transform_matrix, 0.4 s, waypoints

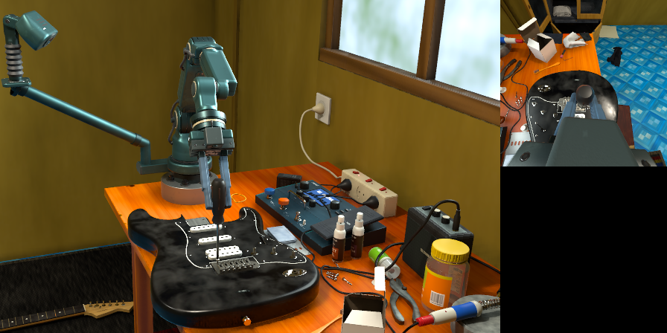R 457 -96 895, 63 -10 -77, -17 -99 -1, 23. Camera 1474 -485 1359, -86 38 -34, 40 92 3
matrix: 0.755 -0.167 0.635 0.457 -0.131 -0.986 -0.103 -0.096 0.643 -0.005 -0.766 0.895; gripper: 0.023

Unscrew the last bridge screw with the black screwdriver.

matrix: 0.746 0.250 0.617 0.457 0.191 -0.968 0.162 -0.095 0.637 -0.003 -0.771 0.891; gripper: 0.000
